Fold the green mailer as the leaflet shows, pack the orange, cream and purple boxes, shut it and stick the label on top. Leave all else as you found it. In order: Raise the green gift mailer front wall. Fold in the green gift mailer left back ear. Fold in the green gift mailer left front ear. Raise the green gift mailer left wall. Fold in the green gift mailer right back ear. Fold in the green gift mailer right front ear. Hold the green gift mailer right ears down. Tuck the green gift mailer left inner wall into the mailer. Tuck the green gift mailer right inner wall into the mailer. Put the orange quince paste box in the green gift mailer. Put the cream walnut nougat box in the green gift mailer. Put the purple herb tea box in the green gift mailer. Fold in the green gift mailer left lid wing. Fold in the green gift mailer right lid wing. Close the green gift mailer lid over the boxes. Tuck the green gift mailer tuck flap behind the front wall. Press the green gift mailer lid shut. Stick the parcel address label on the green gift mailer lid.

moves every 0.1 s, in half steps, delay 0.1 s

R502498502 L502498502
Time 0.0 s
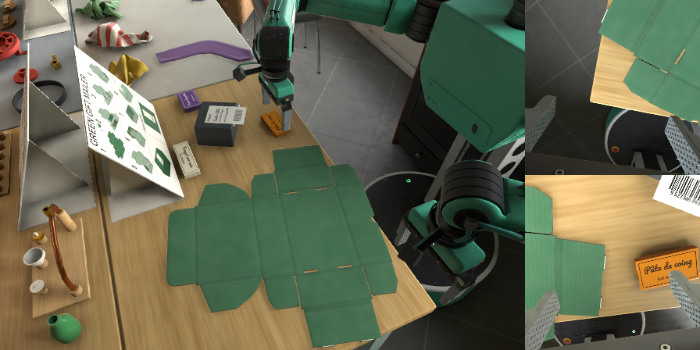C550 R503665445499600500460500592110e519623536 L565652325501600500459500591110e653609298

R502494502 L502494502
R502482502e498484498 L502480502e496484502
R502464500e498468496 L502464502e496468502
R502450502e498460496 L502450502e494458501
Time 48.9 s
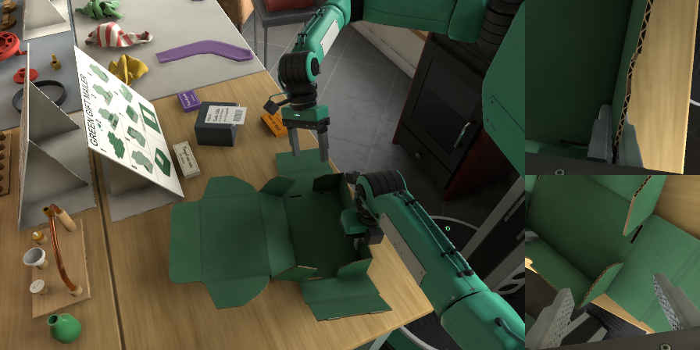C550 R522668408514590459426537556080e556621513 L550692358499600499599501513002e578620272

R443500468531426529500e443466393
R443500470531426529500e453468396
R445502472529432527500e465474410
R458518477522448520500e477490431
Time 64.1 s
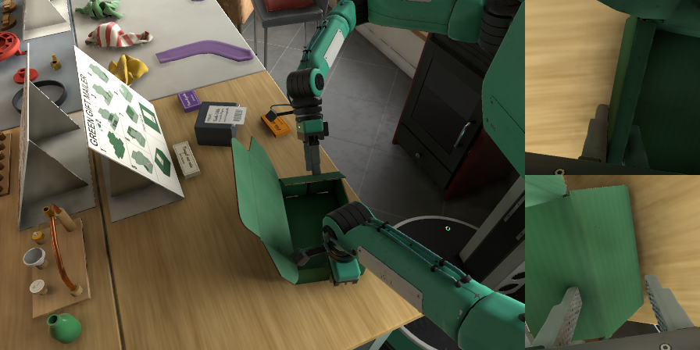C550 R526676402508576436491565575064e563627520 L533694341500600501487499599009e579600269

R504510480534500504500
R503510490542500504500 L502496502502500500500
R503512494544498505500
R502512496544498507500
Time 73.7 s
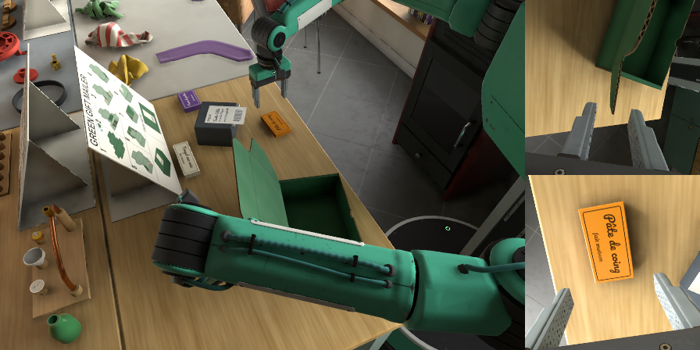C550 R500678474500600500411500454083e572609532 L496640324539587530583452528032e566596291

R514562477e484518484
R509552489
R504542496
R502524498
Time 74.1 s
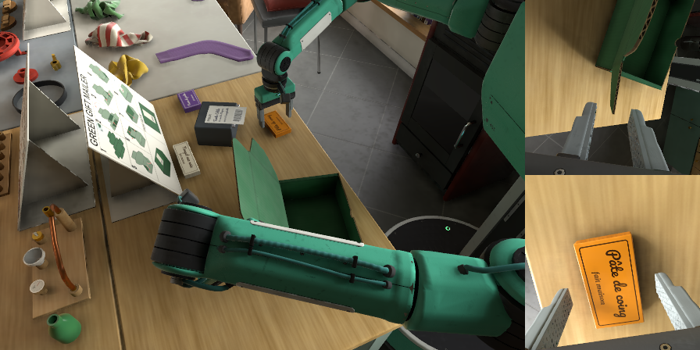C550 R503691469500600500411500454083e570613529 L496641324539587531583452528032e566596291

hold
R502496498
hold
L504498498
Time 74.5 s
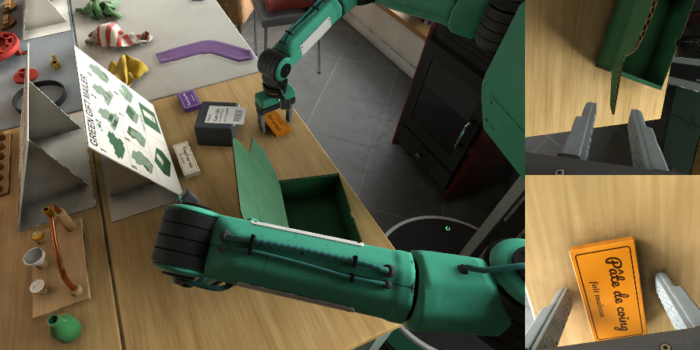C550 R503695469500600500411500454083e569614529 L496641324539587531583452528032e566596291

hold
R502498500500500500464
hold
hold
hold
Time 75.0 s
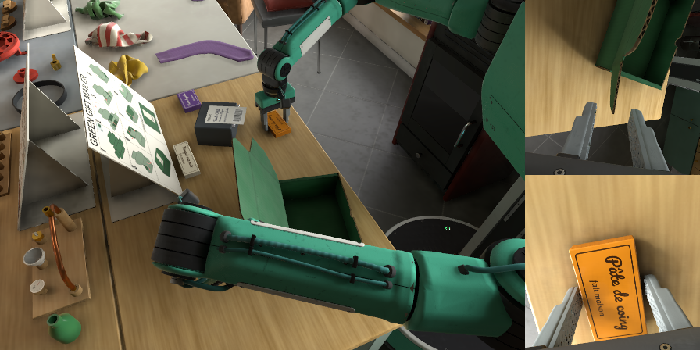C550 R503695469500600500411500454055e569614529 L496640324539587531583452528032e566596291

hold
hold
R502498498500500500504
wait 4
R502476498
R504454496
R512432485500504500500
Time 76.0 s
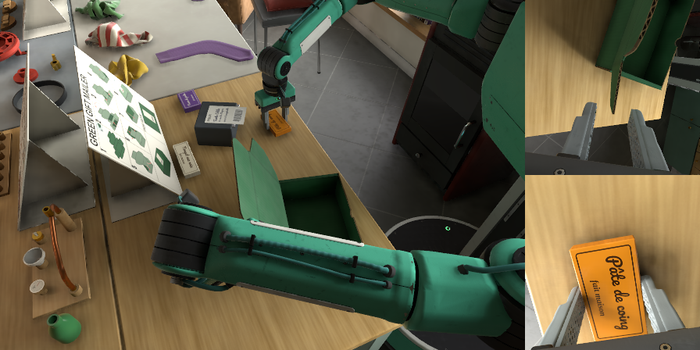C550 R503692469500600500411500454054e570614529 L496641324539587531583452528032e566596291

R524420466500508500500
R545420434502512500500e487470489 Le495506510
R565430404502518500500e476472477
R577436386500520500500e466474464
